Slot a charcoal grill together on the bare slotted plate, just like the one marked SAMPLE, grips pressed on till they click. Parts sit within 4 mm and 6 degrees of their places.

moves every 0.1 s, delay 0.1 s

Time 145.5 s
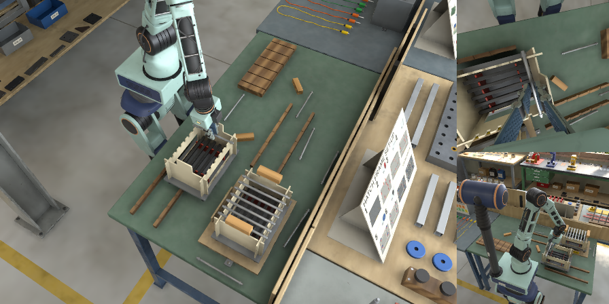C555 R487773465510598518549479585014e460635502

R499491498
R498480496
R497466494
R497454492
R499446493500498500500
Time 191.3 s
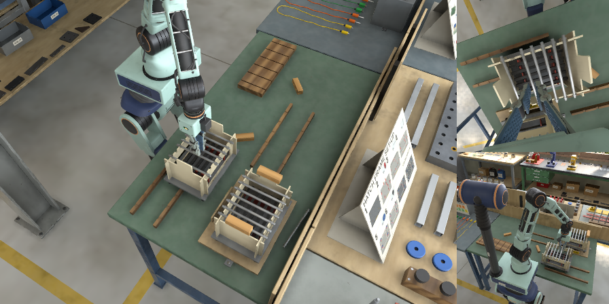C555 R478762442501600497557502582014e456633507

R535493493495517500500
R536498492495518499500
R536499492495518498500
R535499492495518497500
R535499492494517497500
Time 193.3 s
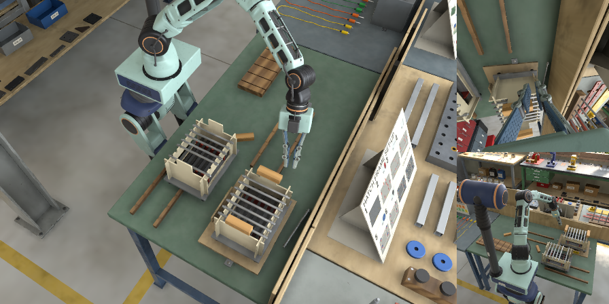C555 R556761424499591458594486468014e508663515

R525536473495511494500
R519542472496508495500
R511545472498505496500
R504544474
R500539478499500499500
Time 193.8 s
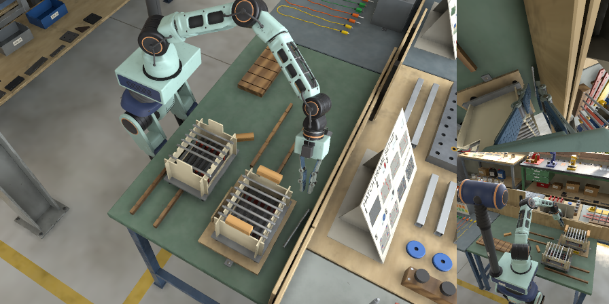C555 R566783410498588453585477453014e518686504

R499528484
R499515491
R499506496
hold
hold
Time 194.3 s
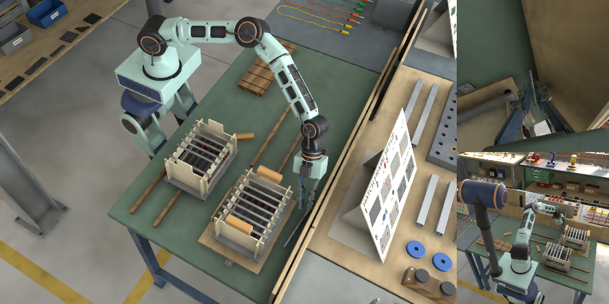C555 R566793404499588452585476453014e519693500

hold
hold
R500507498
R500514495501500499500
R500516494
R500513493
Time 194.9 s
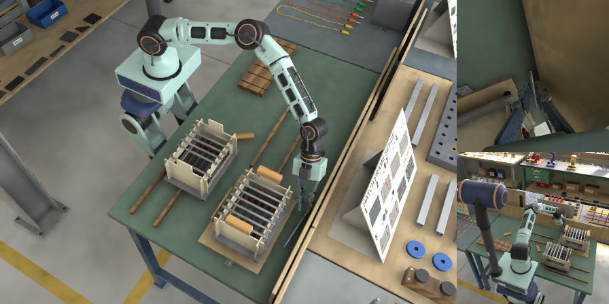C555 R566797403500588453585475453014e519696498

R500511495
R500508495
hold
R500501499
hold
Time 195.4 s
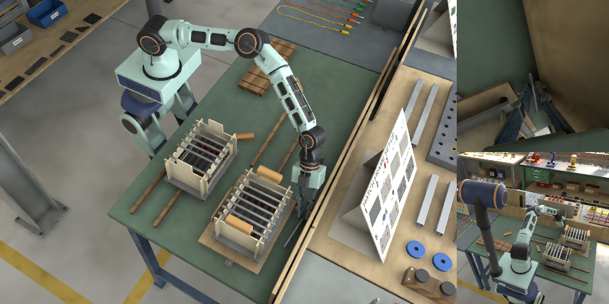C555 R566801401500588453585475453014e519699496

R500500500500500500486
hold
hold
hold
hold
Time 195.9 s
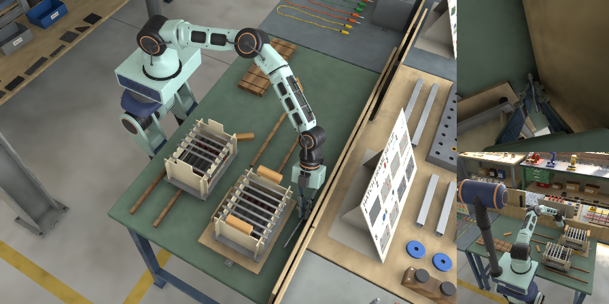C555 R566801401500588453585475453006e519699496

hold
R500500501
R501500507500499501500
R503499514500497502500
R504499520501495503500
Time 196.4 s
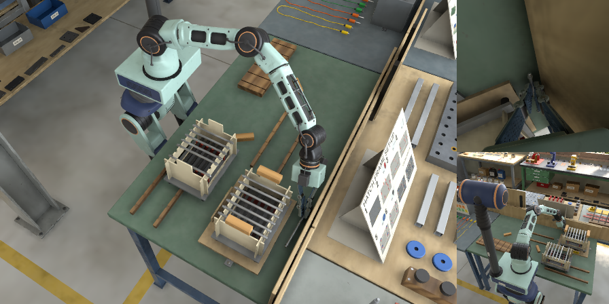C555 R567801404500588453586476455006e520698498

R504499524502495503500
R505499529502494504500
R506499532502494505500
R507500534502493505500
R507500533502493505500
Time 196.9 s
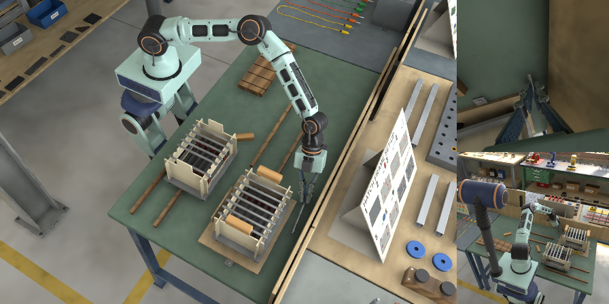C555 R570801419499590456592484465006e521693507

R506500533502493505500
R506499533502493505500
R506499533503494504500
R507500534503493504500
R506500534502493505500
